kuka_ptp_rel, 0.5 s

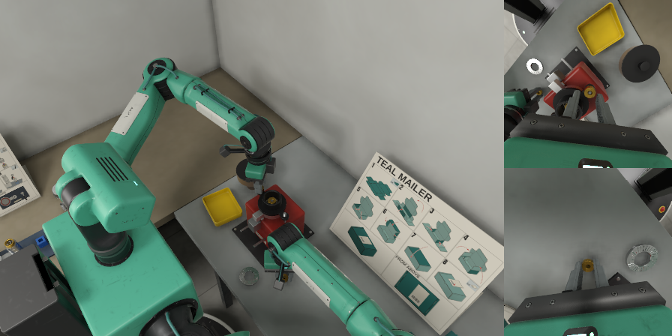R joints 87 40 -99 129 -99 83 -142, 412 -126 20, 0 0 -100, -78 62 0, 21. L joints 107 31 -93 114 105 -89 -150, 486 77 194, 1 0 -100, 78 62 1, 31. Torso joints 589. Base. Camera 62 -536 1142, 36 55 -76, 80 -59 -5

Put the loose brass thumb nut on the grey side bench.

R: PTP_REL {A1 -0.50, A2 0.02, A3 -0.38, A4 -0.22, A5 -0.69, A6 -0.33, A7 -0.13}
R: GRIP(0.1)
L: PTP_REL {A1 -0.11, A2 0.07, A3 -0.06, A4 -0.11, A5 -0.10, A6 0.01, A7 -0.19}
